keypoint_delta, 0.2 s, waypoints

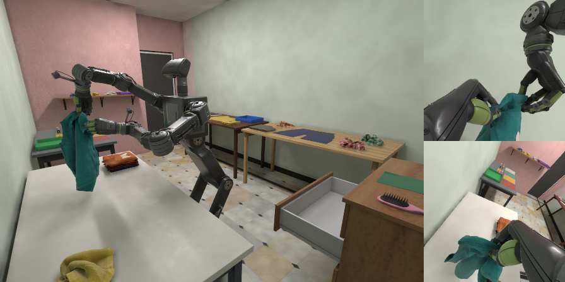R -675 143 1039, -12 98 -19, -47 11 87, 0, tips 13 39 124, 22 51 126, 2 50 126, -12 47 121, -28 49 110. L -618 186 1003, -98 8 16, 18 41 89, 0, tips 15 -38 125, 17 -51 125, 6 -44 70, -10 -40 62, -21 -39 56. Base. Camera 1370, -1 27 96, 100 2 0

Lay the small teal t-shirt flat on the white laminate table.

R500500500t504516492i498495496m502503498r499510501l499510501 Lt506460478i509538476m500500497r500500497l500500499 B500500500
